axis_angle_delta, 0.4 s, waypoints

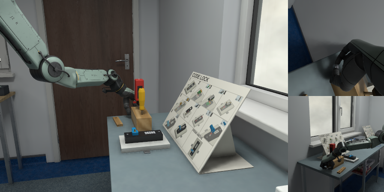R 713 219 12, 10 -30 -95, 98 21 4, 4, tips 22 39 128, 25 71 130, 8 52 79, -14 49 71. Base. Camera 193 -800 398, 47 85 -24, 87 -49 -1

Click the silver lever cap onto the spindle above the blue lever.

position: -6.4 -0.7 3.5; rotation: -0.46 -0.84 0.28 9.3; gripper: 0.2; thumb: 0.1 0.1 0.0; index: 0.0 -0.2 -0.1; middle: 0.0 0.0 0.2; ring: 0.0 0.1 0.0
base: 0.0 0.0 0.0
